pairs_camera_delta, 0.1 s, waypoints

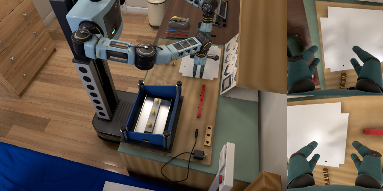R 310 -152 1248, 13 47 87, -26 87 -43, 85, tips 19 -51 131, 19 50 131, -19 50 131, -19 -50 131. L 374 -334 1378, 4 72 69, -29 67 -69, 84, tips 19 50 131, 19 -50 131, -19 -50 131, -19 50 131. Base. Camera 1793, -9 -60 -79

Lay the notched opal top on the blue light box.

R: position x=+4 y=+11 z=+25 rotation rx=-0.1 ry=+0.2 rz=-0.1 grip=+1 thumb thumb_x=+0 thumb_y=+0 thumb_z=+0 index index_x=+0 index_y=+0 index_z=+0 middle middle_x=+0 middle_y=+1 middle_z=+0 ring ring_x=+0 ring_y=+0 ring_z=+0 | L: position x=+1 y=+19 z=+20 grip=-1 thumb thumb_x=+0 thumb_y=-1 thumb_z=+1 index index_x=+0 index_y=+0 index_z=+0 middle middle_x=+0 middle_y=-1 middle_z=+1 ring ring_x=+0 ring_y=+0 ring_z=+0 | base forward=+0 left=+0 turn_left=+0.0
